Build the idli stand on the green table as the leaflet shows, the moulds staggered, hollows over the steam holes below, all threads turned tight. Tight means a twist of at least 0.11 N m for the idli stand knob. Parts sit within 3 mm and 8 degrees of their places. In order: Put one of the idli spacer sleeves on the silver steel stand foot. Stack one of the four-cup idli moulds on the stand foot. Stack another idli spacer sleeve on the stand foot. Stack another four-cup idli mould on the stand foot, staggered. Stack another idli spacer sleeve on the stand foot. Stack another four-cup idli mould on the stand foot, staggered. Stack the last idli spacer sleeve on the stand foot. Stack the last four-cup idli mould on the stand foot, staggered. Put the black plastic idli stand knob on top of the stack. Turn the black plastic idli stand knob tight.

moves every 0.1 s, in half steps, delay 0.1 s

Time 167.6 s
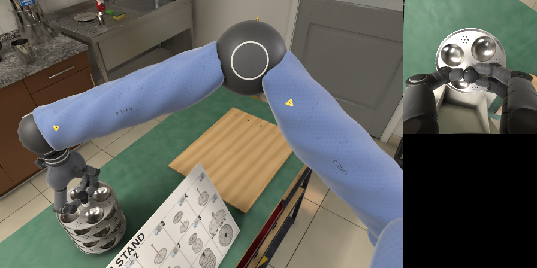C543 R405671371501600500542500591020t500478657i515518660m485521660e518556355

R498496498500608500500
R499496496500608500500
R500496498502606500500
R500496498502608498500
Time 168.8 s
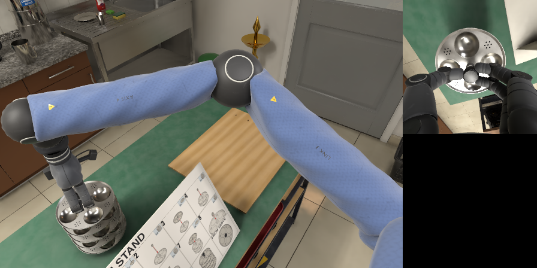C543 R405672372500600499539499408019t500478658i515518660m485521660e515578376

R500496498500598498500e491510496
R500496498500598500500e493506497
R500496498502598500500e494506497
R500496498502598500500e493504495
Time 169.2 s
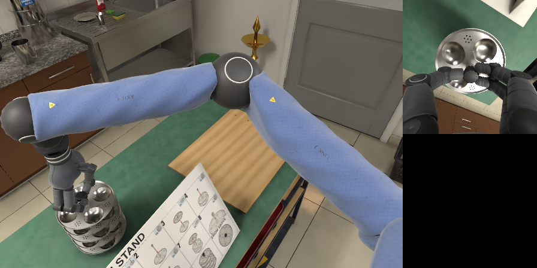C543 R406672372500600500470500405019t500478658i515518660m485521660e515580377

R500496498500598500500e493504497
R500496498500598500500e494504497
R500496498500598500500e494506497
R500496498500598500500e494506497
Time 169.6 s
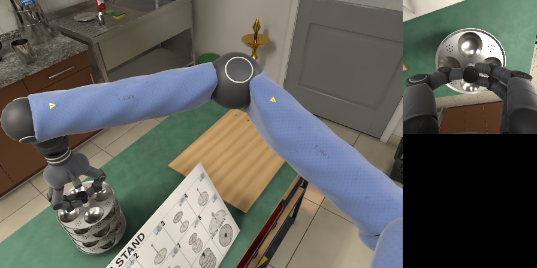C543 R406672372500600500415500447019t500478658i515518660m485521660e515580377

R500496498500598500500e494504497
R500496498500598500500e493504497
R500496498500598500500e493504497
R500496498500598500500e494504497
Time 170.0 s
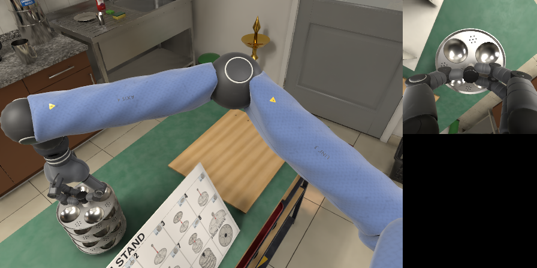C543 R406672371501600500401501514019t500477658i515518660m485521660e515580377

R500496498502590500500e494504497
R500496498502556500500
R502496498500520500500
hold
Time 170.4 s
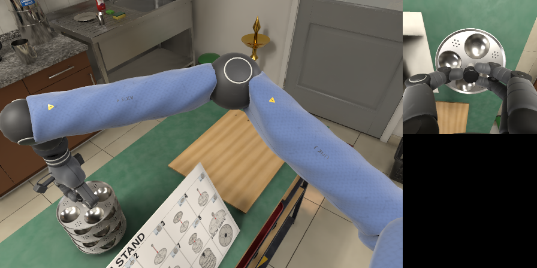C543 R405672371501600500421500561019t500478658i515518660m485521660e515580377

hold
Rt500509496i500492497m500490496
Rt500503499i500498499m500497499
Rt500499500i500501500m500501500
Rt500498500i500502500m500502500
Rt500497499i500503499m500503499
Rt500496499i500505499m500504499
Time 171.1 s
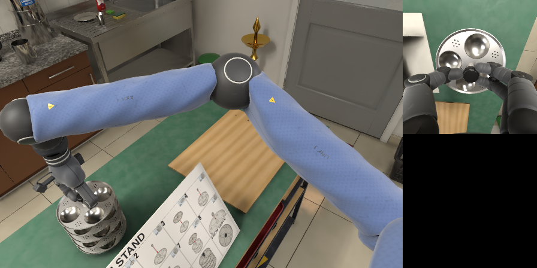C543 R406672371501600500421501561023t500476659i515520660m485523661e515580377

Rt500493500i500510499m500507499
Rt500496501i500509500m500505500
Ri500505500m500502500
hold
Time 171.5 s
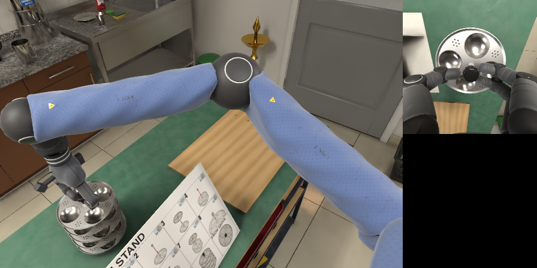C543 R406672371501600500421501561036t500470658i515528660m485529660e515580377

Ri500499500
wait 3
R500498498500458500500e499480482
R500498500500414500500
R502494500500394500500e503466474
